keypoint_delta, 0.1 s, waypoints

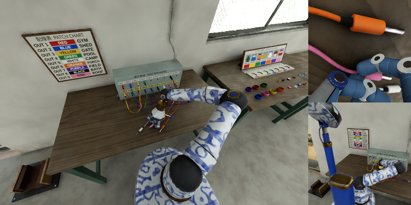R 1 705 413, -26 94 -23, -69 -35 -63, 14, tips 0 28 100, 8 0 130, -9 0 130. Base. Camera 706, 0 75 66, 100 0 0

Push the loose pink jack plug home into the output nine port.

R508472505491496491509505508t500500500i488499493m513499491 B500500500
